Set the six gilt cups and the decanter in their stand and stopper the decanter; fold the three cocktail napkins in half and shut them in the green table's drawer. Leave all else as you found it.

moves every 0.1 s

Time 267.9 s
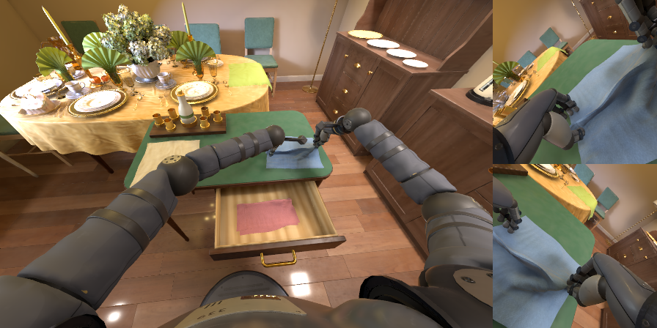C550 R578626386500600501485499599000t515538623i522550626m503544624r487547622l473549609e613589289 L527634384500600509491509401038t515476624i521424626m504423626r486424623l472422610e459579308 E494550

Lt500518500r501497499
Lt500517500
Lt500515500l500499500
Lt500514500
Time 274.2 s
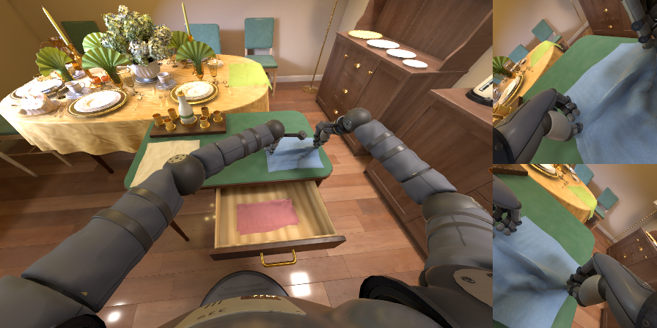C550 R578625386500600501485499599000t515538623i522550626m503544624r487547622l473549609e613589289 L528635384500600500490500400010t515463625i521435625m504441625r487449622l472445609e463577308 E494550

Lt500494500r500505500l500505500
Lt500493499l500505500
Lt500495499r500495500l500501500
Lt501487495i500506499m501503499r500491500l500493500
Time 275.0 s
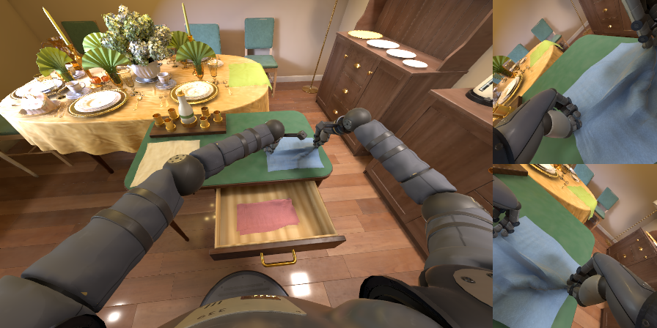C550 R578625386500600501485499599000t515538623i522550626m503544624r487547622l473549609e613589289 L528635384500600500490500400001t515458624i521440626m504445626r487452622l472450609e463577307 E494550

Li500505500m500505500r500501500
Li500506500m500506500
Li500506500m500505500
Lt501495498i500504498m500501499r500499500l500499500
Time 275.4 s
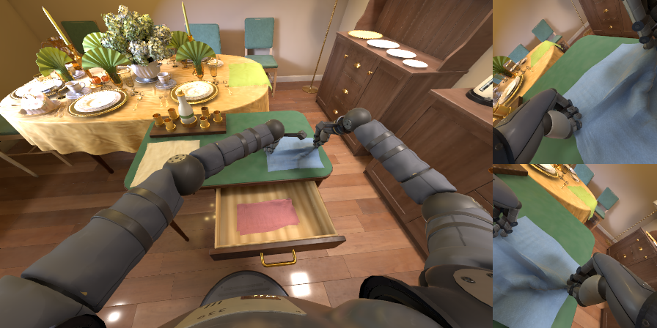C550 R578625386500600501485499599000t515538623i522550626m503544624r487547622l473549609e613589289 L528635384501600500491501400000t515459624i521443627m504451626r487453622l472451609e463577307 E494550

Lt502485495i499509496m501503498r501500500
Lt503476490i499514494m501506496
Lt502476489i499515494r500501500
Ll500501500
Lt502481491m500506497
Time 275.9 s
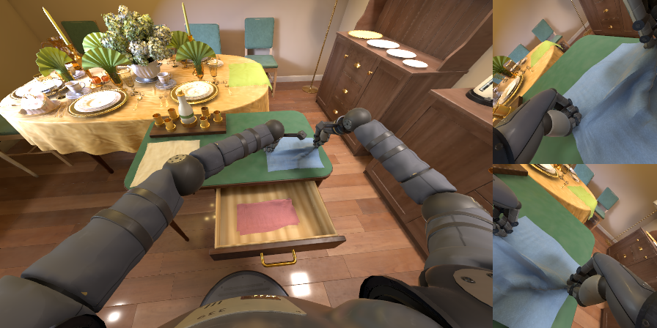C550 R578625386500600501485499599000t515538623i522550626m503544624r487547622l473549609e613589289 L528635384501600500491501400000t516450622i522443626m504451625r487453622l472451610e463577307 E494550

hold
hold
hold
L499504498501500501500
L500503498
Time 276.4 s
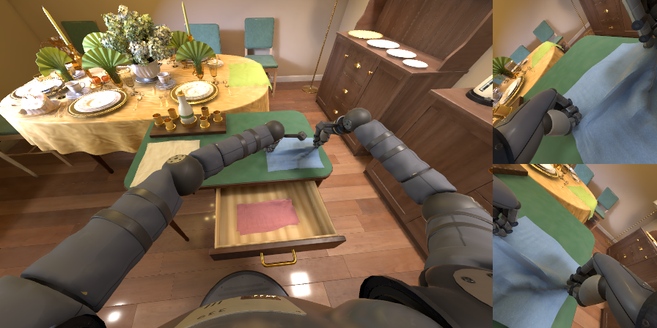C550 R578625386500600501485499599000t515538623i522550626m503544624r487547622l473549609e613589289 L528635384500600502491502400000t515450622i522443626m504452624r487453622l472451609e463578307 E494550

L500503498501500500500
L500503498502500500500
hold
L500502498501500500500
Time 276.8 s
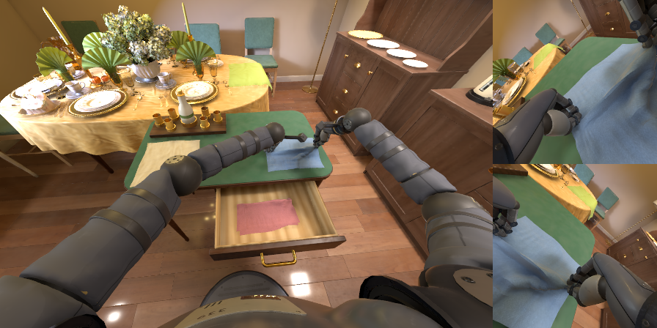C550 R578625386500600501485499599000t515538623i522550626m503544624r487547622l473549609e614589289 L528635384500600505491505401000t515450622i522443626m504452624r487453622l472451609e462578307 E494550

L500502498502500500500
L500502498
L500501498501500501500e499498501
Le499496501
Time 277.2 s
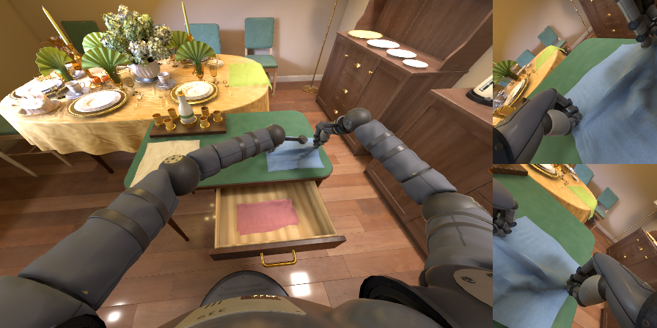C550 R578625386500600500485499599000t515538623i522550626m503544624r487547622l473549609e613588289 L528635383499600507490507401000t515449622i522443626m504452624r487453622l472451609e460578308 E494550

L500501499500500500500
hold
hold
Lt502488494i499512496m501501499r500496501l499497501
Lt500509501i499496500m499485502r499484502l496485503
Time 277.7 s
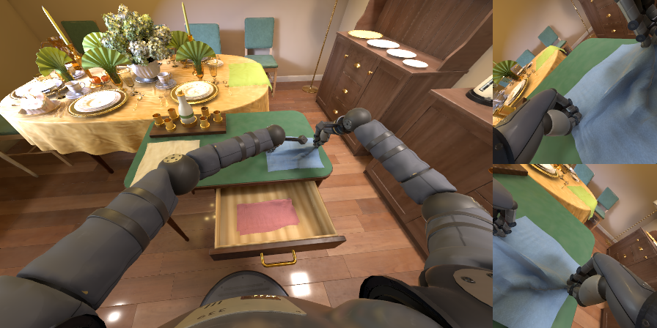C550 R578626386500600501485499599000t515538623i522550626m503544624r487547622l473549609e613588289 L528635383499600507491507401000t516450622i522443626m504451624r487451622l472450610e460578308 E494550

L500501499t499534503i500480500m499469503r498467501l498468502
Lt499541503i500475500m499468502r499468500l502467499
Lt500537501i500472499m501478500r501481498l503477497
Lt500531499i499486499m501486498r502489498l503491498
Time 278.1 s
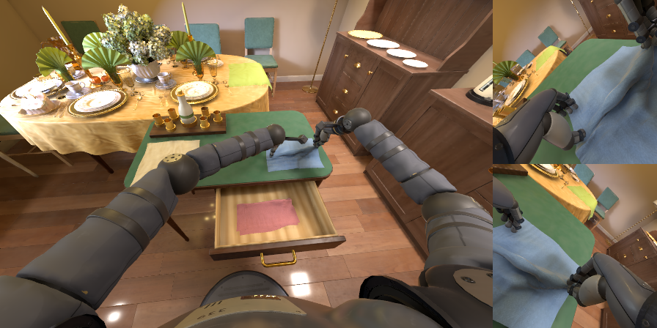C550 R578626386499600501485499599000t515538623i522550626m503544624r487547622l473549609e613589289 L528634383500600507491507401048t515480624i521415626m504418626r487418622l472416611e460578308 E494550

Lt500527498i499495499m501493499l501495498
Lt500524498l500496499
Lt500519498l500497499
hold
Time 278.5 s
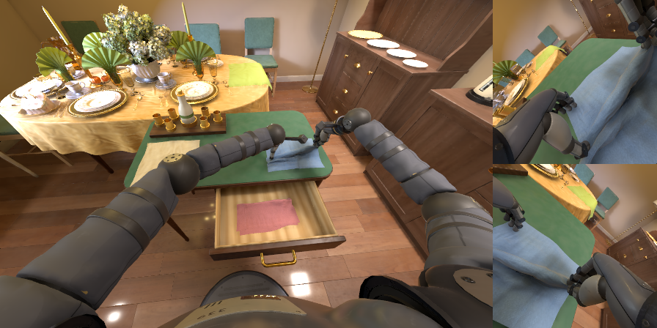C550 R578626386499600500485499599000t515538623i522550626m503544624r487547622l473549609e613589289 L528634383499600507491507401072t515500623i521413625m504413625r488413622l472411609e460577308 E494550

hold
Lt499506500
Lt499502500
Lt499501500
Lt499498499
Lt500496500
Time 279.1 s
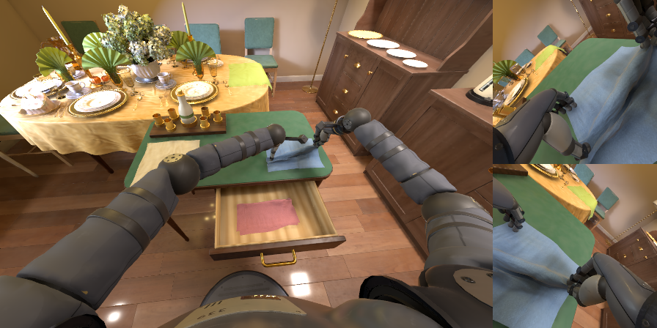C550 R578626386500600501485499599000t515538623i522550626m503544624r487547622l473549609e613589289 L528634383500600506491506401073t515501623i521413625m504413625r488413622l473413610e460577308 E494550

L499500500t500496500
L499496500502500500500t500495500
L499491501504500500500
L500486500504500500500t500496501
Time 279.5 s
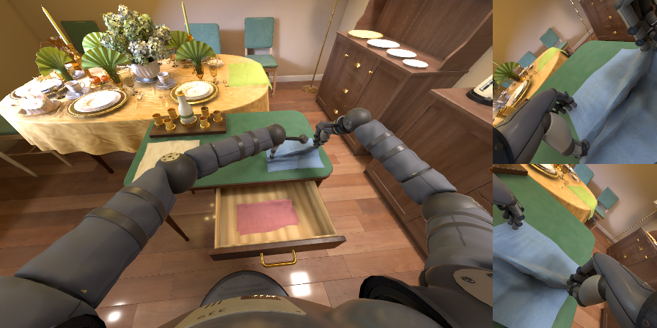C550 R578626386500600500485499599000t515538623i522550626m503544624r487547622l473549609e613588288 L528632383499600510491510401068t515496623i521413625m504413625r488413622l473412610e459577308 E494550

L499484499503500500500t500497502m500501500
L500485498503500501500
L501488495503500501500
L501493488
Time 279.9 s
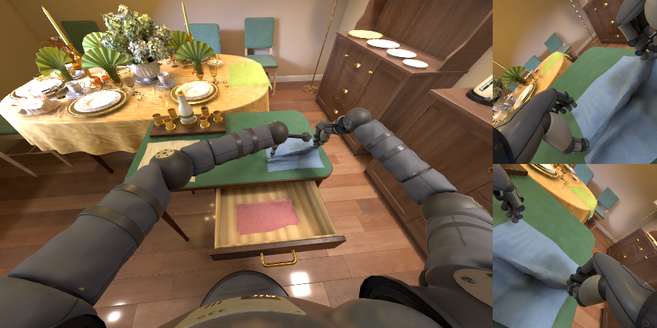C550 R578626386499600500485499599000t515538623i522550626m503544624r487547622l473549609e613588288 L528626381499599514491514401065t515493625i521413625m504414625r488413622l473412610e456575309 E494550

L500496483
L500499480
L501501480
L501503481
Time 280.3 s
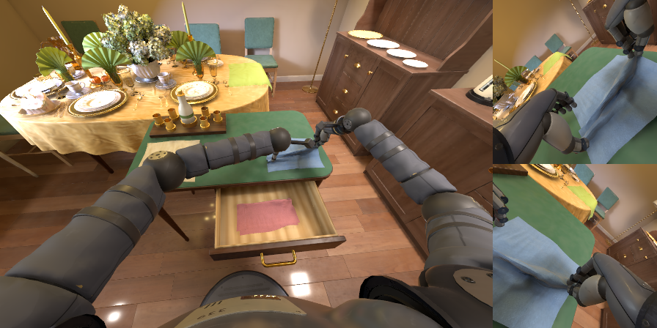C550 R578626386500600500485499599000t515538623i522550626m503544624r487547622l473549609e613588289 L528626373499599515491514401065t515493625i521413625m504414625r488413622l473412610e452577309 E494550

L501506486
L500510493e498503499
L500511497e500502499
L500510499
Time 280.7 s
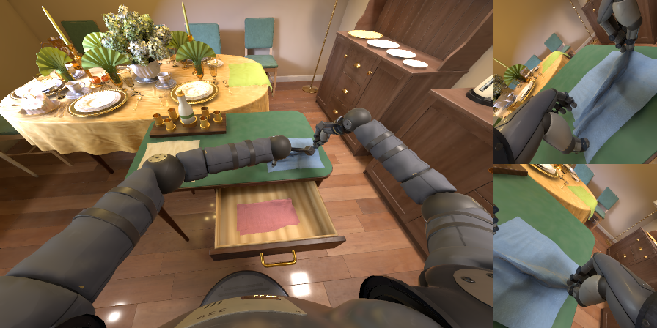C550 R578626386500600501485499599000t515538623i522550626m503544624r487547622l473549609e613589288 L528630370499599514491514401065t515493625i521413625m504414625r488413622l473412610e451579309 E494550

L500508500
hold
hold
hold
L499502499
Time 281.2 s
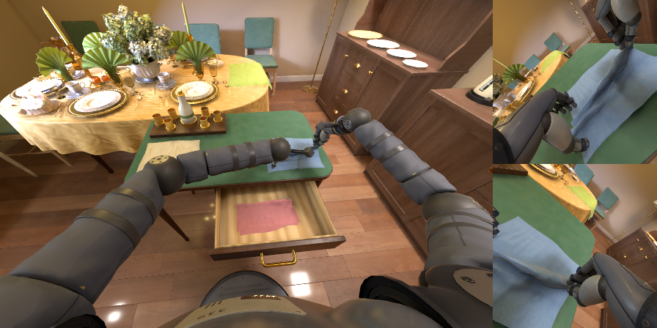C550 R578626386500600500485499599000t515538623i522550626m503544624r487547622l473549609e613589288 L528632370499599514491514401065t515493625i521413625m504414625r488413622l473412610e451580309 E494550

R500499500 L498505499
L498507499
R500500499 L499506499
R500500498 L500504496
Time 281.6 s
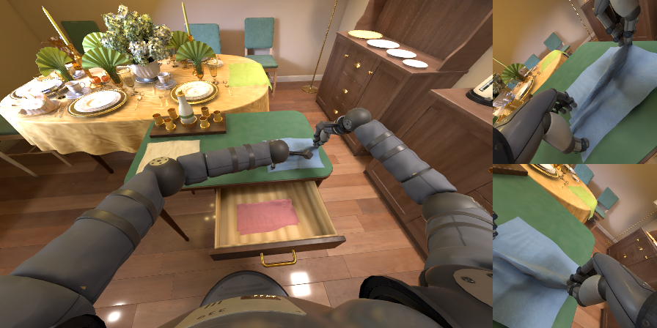C550 R578626385500600501485499599000t515538623i522550626m503544624r487547622l473549609e614589289 L528633369499599514491514401065t515493625i521413625m504414625r488413622l473412610e451581308 E494550

R500501497 L500504492
R500501497 L500504489
R500501497 L500503488t501505500
R501501496 L501503487t501508500
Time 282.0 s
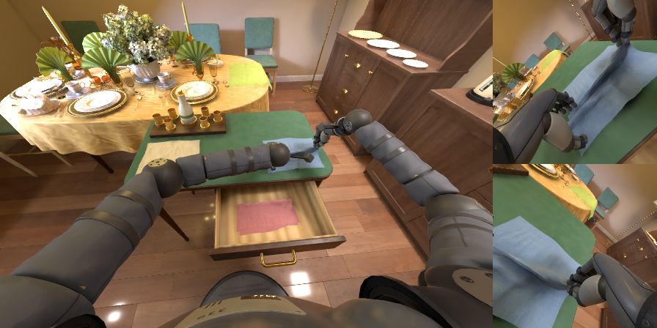C550 R578626384500600501485499599000t515538623i522550626m503544624r487547622l473549609e614589287 L528634366499599514491514401059t515487624i521413625m504414625r488413622l473412610e449582308 E494550

R501501496 L501503487t501509500
R500500496 L501503487t501510500
R500501496 L500503488t501510500
R500501497 L500503488t501511499e497500500
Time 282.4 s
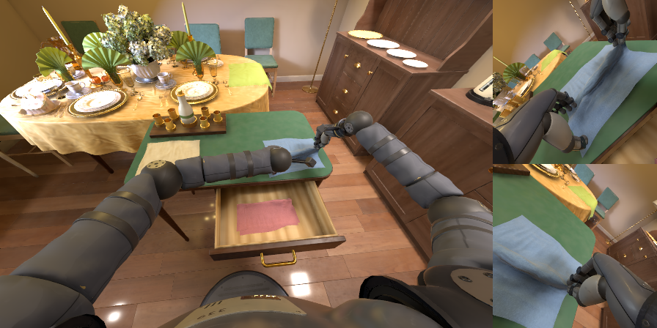C550 R578626382500600501485499599000t515538623i522550626m503544624r487547622l473549609e615588286 L528634361499599514491514401060t515489625i521413625m504414625r488413622l473412610e448583308 E494550

R500501497 L500504489t501511499
Lt500512499
hold
Lt500511500
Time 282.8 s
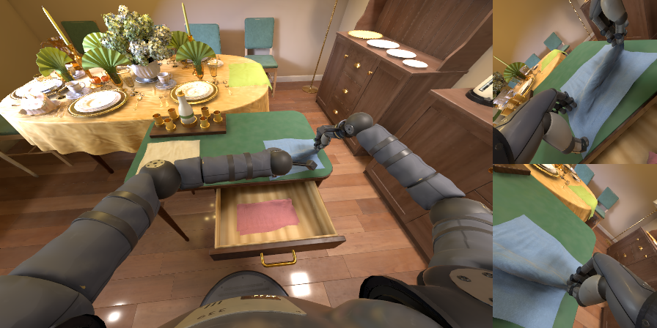C550 R578627382500600501485499599000t515538623i522550626m503544624r487547622l473549609e616589285 L528634359499599514491514401064t515492624i521413625m504414625r488413622l473412610e447583308 E494550

Lt500511500
hold
Lt500510499
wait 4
L500499498
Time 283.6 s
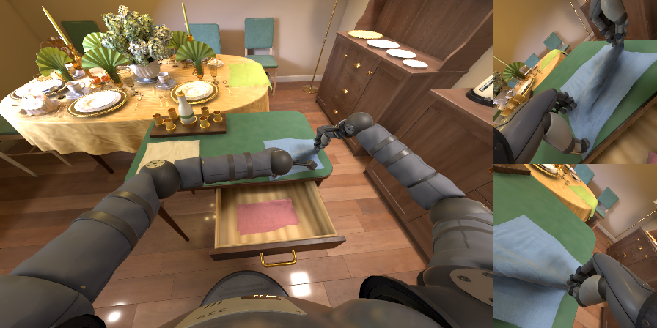C550 R578627382500600501485499599000t515538623i522550626m503544624r487547622l473549609e616588285 L528634359499599514491514401066t515495624i521413625m504414625r488413622l473412610e447583308 E494550

L500493498t500508500
L500487501t500502500
L500485503t500494501
L500489509499500500500t500492500
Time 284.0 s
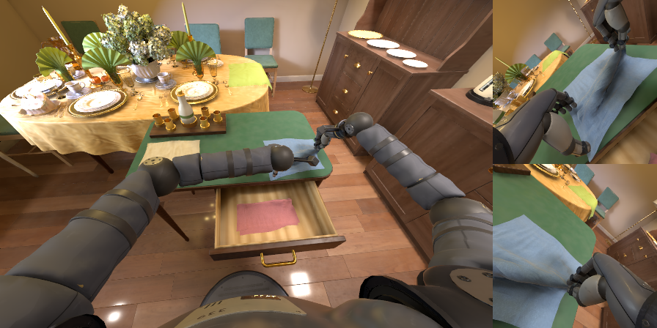C550 R578627382499600501485499599000t515538623i522550626m503544624r487547622l473549609e616588285 L528629359499599514491514401069t515498624i521413625m504414625r488413622l473412610e447581309 E494550

L500493516497500499500
L500496520496500499500
L500499522496500500500
L500500523496500499500
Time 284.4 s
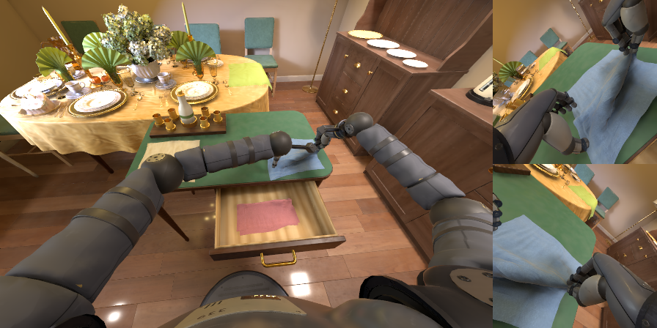C550 R578627382500600501485499599000t515538623i522550626m503544624r487547622l473549609e616588285 L528627368499600508491507401065t515493624i521413625m504414625r488413622l473412610e450579309 E494550

L500500522496500499500e511492502
L500501520497499500500
L500503516497500500500
L500507509
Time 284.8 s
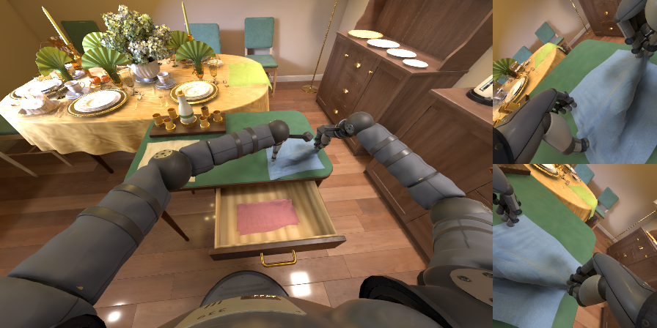C550 R578626382499600501485499599000t515538623i522550626m503544624r487547622l473549609e616588285 L528628376500600502491502400065t515493624i521413625m504414625r488413622l473412610e455576309 E494550

L500509504
L499511501
L499511500
L500509500
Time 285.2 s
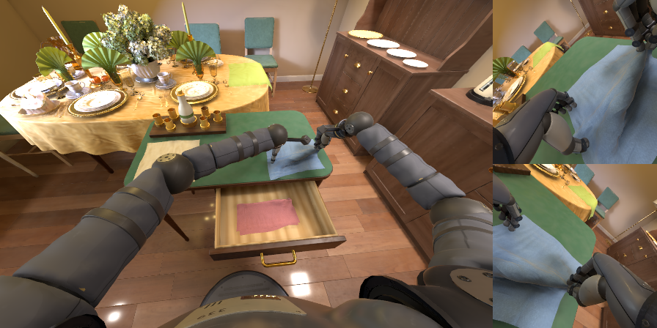C550 R578626382500600501485499599000t515538623i522550626m503544624r487547622l473549609e616588285 L528633377500600502491502400065t515493624i521413625m504414625r488413622l473412610e457578308 E494550

L500507500
L500506499
L500506499
hold
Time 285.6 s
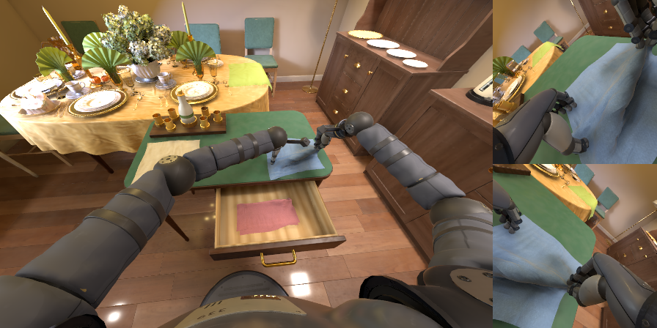C550 R578626382500600501485499599000t515538623i522550626m503544624r487547622l473549609e616588286 L528635377500600502491502400065t515493624i521413625m504414625r488413622l473412610e457579308 E494550

R500500500
Lt500500501
hold
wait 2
Lt500497500i500505500m500504500r500504500l500501500
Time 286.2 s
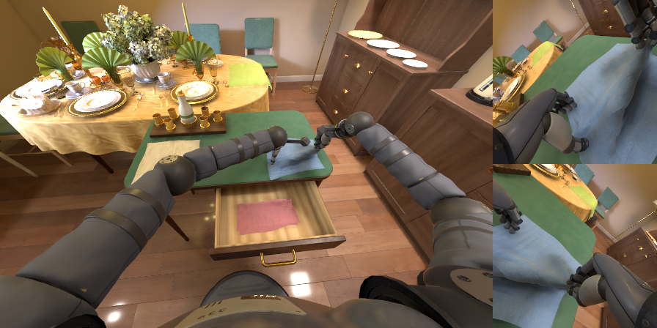C550 R578626382500600501485499599000t515538623i522550626m503544624r487547622l473549609e616588286 L528634377500600502491502400064t515493625i521413625m504414625r488413622l473412610e457579308 E494550

Lt500489500i500513500m500512500r500512500l500509500
Li500513500m500512500r500512500
Lt501489500i500512500m500512500r500512500
Lt501493500i500501500m500501500r500505500l499505499
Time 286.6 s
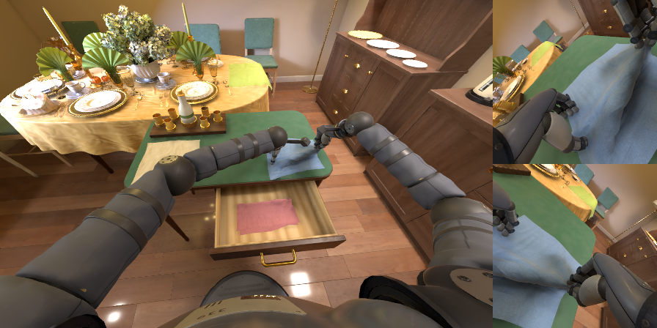C550 R578626382500600501485499599000t515538623i522550626m503544624r487547622l473549609e616588286 L529635376500600502491502400047t514490625i521428625m504428626r488427622l473421610e458579308 E494550

Lt502479498i500506499m500502499r500503500l500506499
Lt503467493i500512497m500505498r500502500l500506500
Lt503464492i500514497m500507498
Lt503472491i500513497m500510498r500507500l500507500
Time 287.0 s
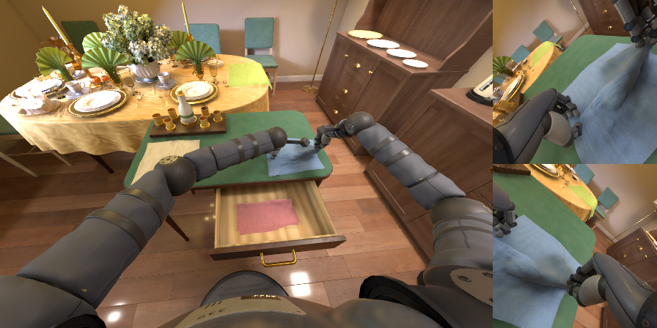C550 R578626381499600500485499599000t515538623i522550626m503544624r487547622l473549609e616588285 L528635377500600502491502400008t517459619i521440622m504432623r488430622l472428610e457579308 E494550

Lt501488496i500509498m500509499r500508500l500508500
Lt498514506i500492503m500497502r500503500l500503500
Lt499509505i500496502m500498501r500503500l500503500
Lt500503503i500499501m500499501r500503500l500503500
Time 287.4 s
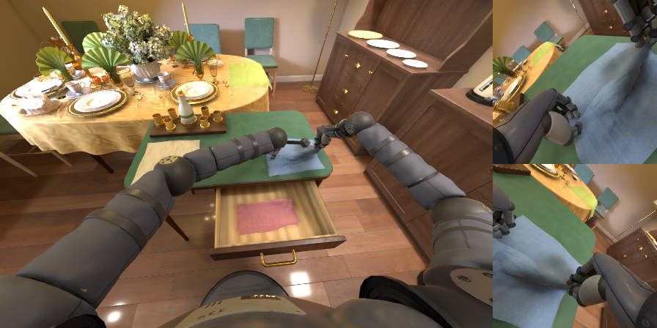C550 R578626382500600501485499599000t515538623i522550626m503544624r487547622l473549609e616588286 L528635377500600503491503400010t516463622i521441623m504435624r488436622l472435609e457579308 E494550

Lt500499501i500499501m500500501
Lt500502501i500498501m500499501
L500498500m500499501r500502500l500502500
L499495500499499500500t499504501
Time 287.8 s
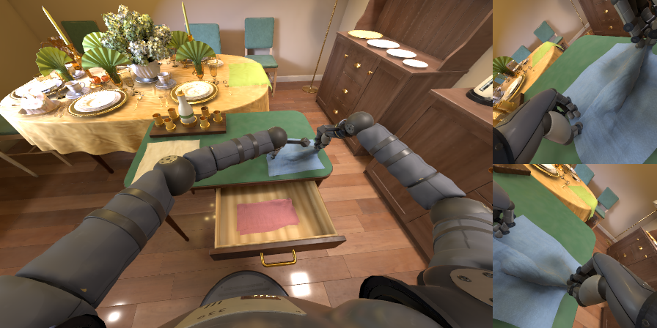C550 R578626382500600501485499599000t515538623i522550626m503544624r487547622l473549609e616588285 L528634376500600502491502400012t516464623i521439624m504435625r488440622l472438609e457579308 E494550

L500491501t500504502
L500488500499500499500t500511502i500492501m500496501r500491500l501492500
L500488499r500491500
L498489500499500500500m500497500r500492500l500492500
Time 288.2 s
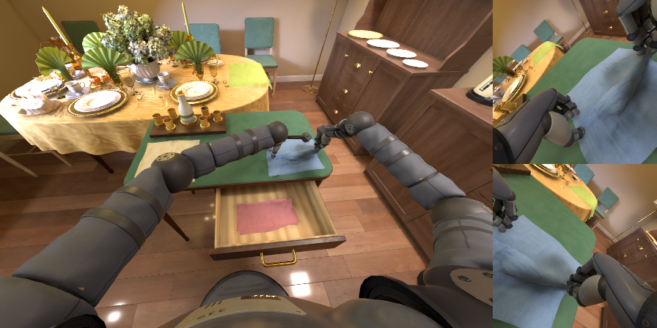C550 R578626382500600501485499599000t515538623i522550626m503544624r487547622l473549609e616588285 L528630376501600501491501400027t515474625i521432625m504431626r488433622l473431610e456577309 E494550

L495487500e494490504
L493484498e489485506
L490482497e487483507
L490482497e487487505
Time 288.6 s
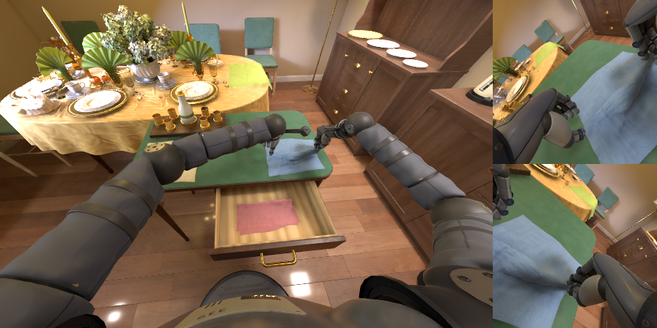C550 R578626382499600500485499599000t515538623i522550626m503544624r487547622l473549609e616588285 L525623376500600501492501400029t515475625i521431625m504431625r488431622l472429609e452572311 E494550

L491485498e488492503
L494489498
L497494499
hold
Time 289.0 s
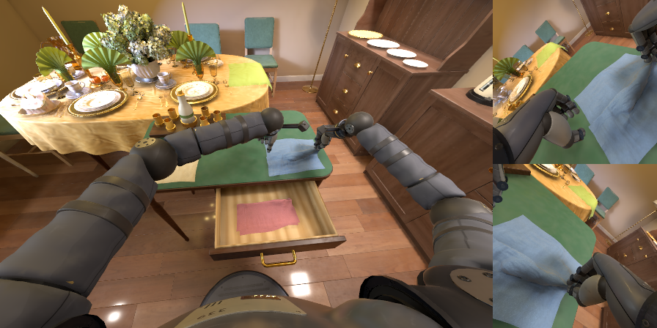C550 R578626381499600500485499599000t515538623i522550626m503544624r487547622l473549609e616588285 L523619375500600500491500400029t515475625i521431625m504431625r488431622l472429609e448569312 E494550

hold
R499496500 Lt500504500i500496500m500497500r500496500l500496500
R498491501 Lt500512500i500488500m500488500r500488500l500487500
R498488501 Lt500516500i500484500m500484500r500486500l500484500
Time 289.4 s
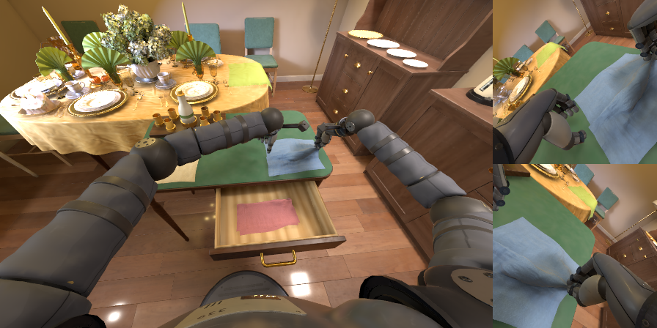C550 R577624382500600501485499599000t515538623i522550626m503544624r487547622l473549609e616588286 L523619375500600500491500400044t515482625i521423626m504423625r488423622l472420610e448569312 E494550

R497486501 Lr500488500
R497486501
R497486502
R496486502
